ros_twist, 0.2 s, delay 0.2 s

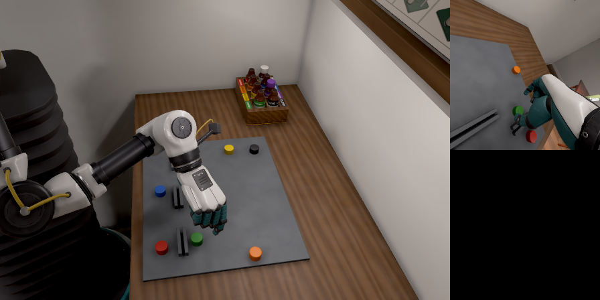R 314 -492 66, -13 -3 -99, 19 -98 0, 31, tips 15 15 124, 15 79 126, 6 44 74, -10 40 66, -21 39 59. Base. Camera 53 -921 735, 43 60 -67, 83 -56 3

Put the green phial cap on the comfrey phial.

twist: {linear: {x: -0.020, y: -0.001, z: -0.005}, angular: {x: -0.02, y: 0.00, z: -0.05}}
gripper: {position: 0.031}
thumb: {thumb_x: 0.000, thumb_y: 0.000, thumb_z: 0.000}
index: {index_x: 0.000, index_y: 0.000, index_z: 0.000}
middle: {middle_x: 0.000, middle_y: 0.000, middle_z: 0.000}
ring: {ring_x: 0.000, ring_y: 0.000, ring_z: 0.000}
little: {little_x: 0.000, little_y: 0.000, little_z: 0.000}
cmd_vel: {linear: {x: 0.000, y: 0.000}, angular: {z: 0.00}}
